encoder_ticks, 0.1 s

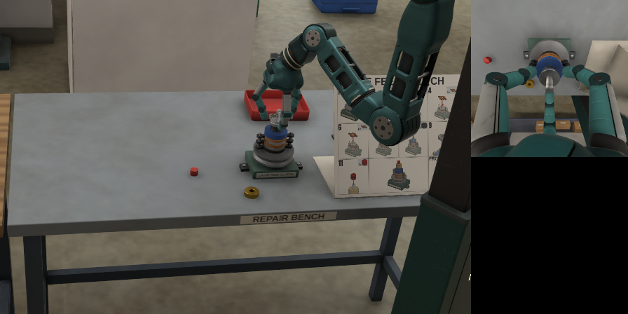R joints 1 -4 128 17 -87 158, 391 24 150, 0 0 -100, -91 -42 0, 50, tips 0 -33 152, 29 17 152, -29 17 152. Torso joints 825. Base. Camera -626 1405 1087, 54 -66 -53, -73 -68 9
2063,2000,3499,2237,1062,3849,50,0,-33,152,29,17,152,-29,17,152,825,0,0,2048

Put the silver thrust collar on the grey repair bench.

2063,1999,3500,2236,1062,3849,43,0,-29,152,25,15,152,-25,14,152,825,0,0,2048
